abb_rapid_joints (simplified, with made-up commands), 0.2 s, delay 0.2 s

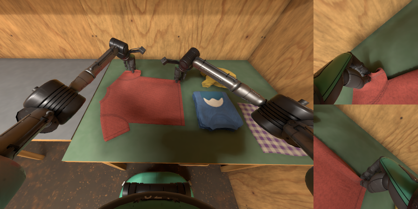R joints 71 29 -63 79 36 -71 50, 662 -122 826, 0 1 -100, 100 -6 0, 0, tips 15 38 125, 22 50 126, 5 50 125, -12 47 122, -28 49 109. L joints 76 13 -50 44 36 -60 23, 752 152 832, 0 0 -100, -100 2 0, 0, tips 14 -38 125, 21 -51 126, 3 -48 124, -12 -47 122, -27 -49 109. Torso joints 205. Base. Head 0 43. Camera 156 0 1244, 60 0 -80, 0 -100 0
T_ROB_R: MoveAbsJ [70.7,28.6,-63.0,79.5,35.5,-70.8,49.8], v10, fine, tool0;
T_ROB_R: g_MoveTo 0.0;
T_ROB_R: Set_thumb [15.2,38.0,124.9];
T_ROB_R: Set_index [22.3,49.9,125.5];
T_ROB_R: Set_middle [4.8,50.2,125.1];
T_ROB_R: Set_ring [-12.4,47.2,122.0];
T_ROB_R: Set_little [-27.6,48.6,109.1];
T_ROB_L: MoveAbsJ [76.4,13.2,-50.3,44.2,36.1,-60.0,23.3], v10, fine, tool0;
T_ROB_L: g_MoveTo 0.0;
T_ROB_L: Set_thumb [14.0,-37.6,124.7];
T_ROB_L: Set_index [20.9,-51.2,125.9];
T_ROB_L: Set_middle [2.7,-48.4,124.4];
T_ROB_L: Set_ring [-12.4,-47.2,121.9];
T_ROB_L: Set_little [-27.5,-49.2,109.2];
Set_torso [204.6];
Set_base [0.0,0.0,0.0];
Set_head [-0.1,42.9];

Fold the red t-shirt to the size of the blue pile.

T_ROB_R: MoveAbsJ [71.4,29.6,-62.3,82.3,36.3,-73.3,50.1], v60, fine, tool0;
T_ROB_R: g_MoveTo 0.4;
T_ROB_R: Set_thumb [19.0,71.4,108.4];
T_ROB_R: Set_index [18.5,30.8,116.8];
T_ROB_R: Set_middle [5.0,41.5,120.3];
T_ROB_R: Set_ring [-12.4,48.0,122.0];
T_ROB_R: Set_little [-27.7,49.3,109.1];
T_ROB_L: MoveAbsJ [76.9,17.1,-52.1,52.2,38.1,-64.8,26.3], v200, fine, tool0;
T_ROB_L: Set_thumb [18.5,-69.9,109.5];
T_ROB_L: Set_index [19.0,-31.6,116.9];
T_ROB_L: Set_middle [4.4,-41.4,120.6];
T_ROB_L: Set_ring [-12.4,-48.0,121.9];
T_ROB_L: Set_little [-27.5,-49.9,109.2];
Set_base [0.0,-0.1,0.0];
Set_head [-0.2,43.0];
